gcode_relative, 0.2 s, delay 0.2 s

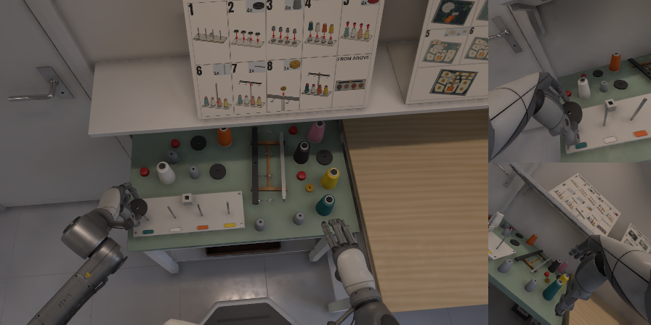R 318 -238 948, 55 0 -84, 83 15 54, 104, tips 9 -10 133, 25 112 135, 7 113 135, -11 113 131. L 491 270 881, 5 -34 -94, -98 -17 1, 30, tips 14 -19 124, 17 -80 124, 7 -48 68, -11 -47 60. Base. Camera 151 -5 1884, 41 -3 -91, -8 -100 0

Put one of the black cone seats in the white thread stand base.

T2 G91 G1 X-0.1 Y0.1 Z-3.5 A0.0 B0.0 C0.0 S14.4
